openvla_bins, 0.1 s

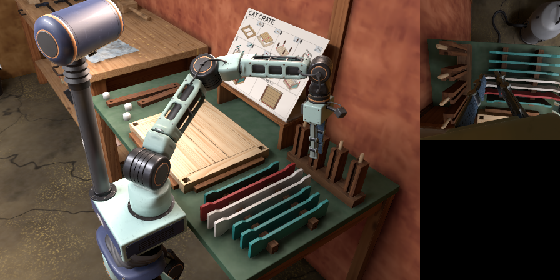R 352 32 1252, 11 85 51, -62 46 -64, 25. Base. Camera 1001, 0 -81 -58

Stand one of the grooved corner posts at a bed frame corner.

144 114 133 124 118 115 47 128 128 128
